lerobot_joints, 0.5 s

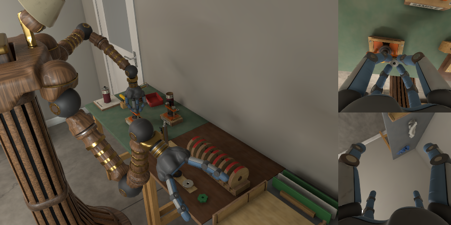R joints 51 31 15 132 -4 -107 -17, 369 -833 430, 37 -73 -57, 39 -44 81, 195, tips 0 -110 179, 109 0 179, 0 109 179, -109 0 179. L joints 55 101 -122 120 83 -58 -146, 554 289 135, 0 1 -100, 86 -51 0, 25, tips 0 22 179, 23 1 179, 1 -23 179, -22 0 179. Torso joints 424. Base. Camera 14 -1404 1131, 36 78 -51, 89 -46 -7
{"right_j1.pos": 51.2, "right_j2.pos": 30.7, "right_j3.pos": 15.3, "right_j4.pos": 132.2, "right_j5.pos": -3.8, "right_j6.pos": -106.6, "right_j7.pos": -16.7, "right_grip.pos": 100, "right_thumb_x.pos": 0.0, "right_thumb_y.pos": -109.6, "right_thumb_z.pos": 178.9, "right_index_x.pos": 109.4, "right_index_y.pos": 0.0, "right_index_z.pos": 179.0, "right_middle_x.pos": 0.0, "right_middle_y.pos": 109.4, "right_middle_z.pos": 179.0, "right_ring_x.pos": -109.4, "right_ring_y.pos": 0.0, "right_ring_z.pos": 179.0, "left_j1.pos": 54.7, "left_j2.pos": 101.0, "left_j3.pos": -121.6, "left_j4.pos": 120.4, "left_j5.pos": 83.2, "left_j6.pos": -57.5, "left_j7.pos": -145.8, "left_grip.pos": 13, "left_thumb_x.pos": 0.0, "left_thumb_y.pos": 22.1, "left_thumb_z.pos": 178.7, "left_index_x.pos": 23.4, "left_index_y.pos": 0.7, "left_index_z.pos": 178.8, "left_middle_x.pos": 0.9, "left_middle_y.pos": -22.9, "left_middle_z.pos": 179.4, "left_ring_x.pos": -21.9, "left_ring_y.pos": 0.0, "left_ring_z.pos": 178.8, "t1.pos": 423.8, "forward.pos": 0.0, "left.pos": 0.0, "turn_left.pos": 0.0}

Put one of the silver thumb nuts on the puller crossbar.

{"right_j1.pos": 51.2, "right_j2.pos": 30.6, "right_j3.pos": 15.4, "right_j4.pos": 132.2, "right_j5.pos": -3.7, "right_j6.pos": -106.5, "right_j7.pos": -16.7, "right_grip.pos": 100, "right_thumb_x.pos": 0.0, "right_thumb_y.pos": -109.6, "right_thumb_z.pos": 178.9, "right_index_x.pos": 109.4, "right_index_y.pos": 0.0, "right_index_z.pos": 179.0, "right_middle_x.pos": 0.0, "right_middle_y.pos": 109.4, "right_middle_z.pos": 179.0, "right_ring_x.pos": -109.4, "right_ring_y.pos": 0.0, "right_ring_z.pos": 179.0, "left_j1.pos": 56.1, "left_j2.pos": 98.9, "left_j3.pos": -119.5, "left_j4.pos": 120.5, "left_j5.pos": 82.2, "left_j6.pos": -60.2, "left_j7.pos": -93.8, "left_grip.pos": 16, "left_thumb_x.pos": 0.0, "left_thumb_y.pos": 25.6, "left_thumb_z.pos": 178.8, "left_index_x.pos": 26.8, "left_index_y.pos": 0.8, "left_index_z.pos": 178.9, "left_middle_x.pos": 0.9, "left_middle_y.pos": -24.9, "left_middle_z.pos": 178.4, "left_ring_x.pos": -25.1, "left_ring_y.pos": 0.1, "left_ring_z.pos": 178.5, "t1.pos": 424.6, "forward.pos": 0.0, "left.pos": 0.1, "turn_left.pos": 0.0}
